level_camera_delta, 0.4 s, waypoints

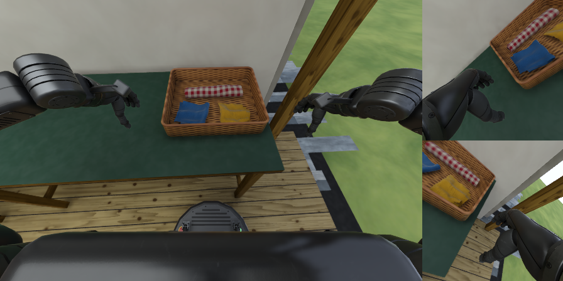R 312 372 306, 0 100 0, -1 0 100, 87, tips 15 -4 125, 21 98 126, 4 98 126, -12 98 122, -28 98 106. L -264 354 322, 0 100 0, 0 0 -100, 77, tips 15 -1 124, 21 -92 125, 4 -93 126, -13 -93 122, -27 -91 108. Base. Head 0 54. Camera 1332, 0 85 52, 100 0 0

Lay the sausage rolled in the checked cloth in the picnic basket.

done
